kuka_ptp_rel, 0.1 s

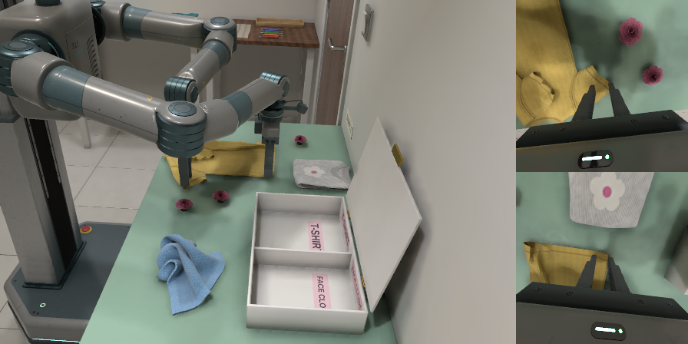R joints 81 24 -86 85 -98 90 -119, 666 -104 24, 0 0 -100, 1 -100 0, 27. L joints 89 -7 -99 99 88 -82 106, 435 -174 24, 0 0 -100, 0 -100 0, 32. Torso joints 612. Base. Camera 659 -1222 723, -2 84 -54, 100 4 4

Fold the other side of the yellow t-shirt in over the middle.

L: PTP_REL {A1 -0.29, A2 -0.03, A3 -0.22, A4 -0.07, A5 -0.31, A6 0.14, A7 0.01}
